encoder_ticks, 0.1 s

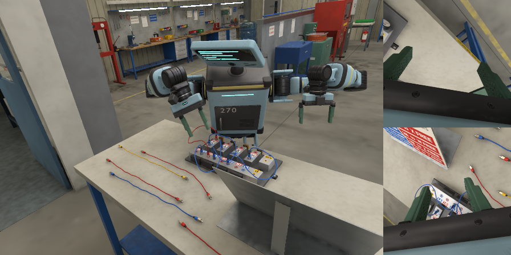R joints 137 30 -87 67 -71 82 37, 640 -154 311, 28 38 -88, 12 -92 -36, 57. L joints 137 77 -84 132 -77 101 -124, 372 336 208, 20 0 -98, 0 100 0, 110. Torso joints 419. Base. Camera 1346 -41 686, -88 -17 -45, -14 99 -10
3606,2392,1058,2812,1241,2984,2465,57,3609,2922,1092,3550,1169,3193,641,110,419,0,0,2048

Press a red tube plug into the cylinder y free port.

3553,2451,1058,2926,1184,2870,2428,57,3609,2922,1092,3550,1169,3193,641,110,419,0,0,2048
